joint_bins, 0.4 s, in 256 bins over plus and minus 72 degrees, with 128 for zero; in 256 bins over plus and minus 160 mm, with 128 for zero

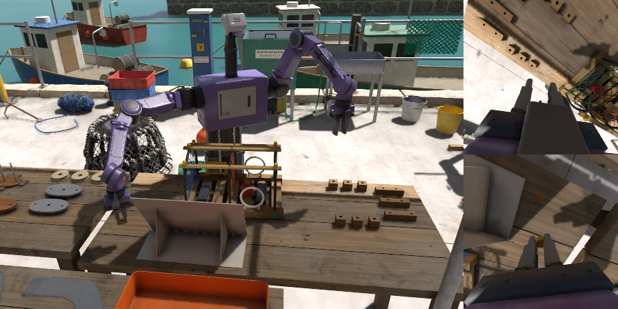R joints 109 72 38 63 91 75 -43, 463 -629 112, 0 0 -100, 9 -100 0, 17. L joints 160 9 -10 100 13 -69 10, 491 350 347, 0 1 -100, -1 -100 -1, 34. Torso joints 830. Base. Camera 1763 -593 1033, -84 29 -46, 33 94 -2

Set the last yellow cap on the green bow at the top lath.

162 135 124 139 102 160 121 0 128 128 128 128 128 128 128 92 128 128 128 128
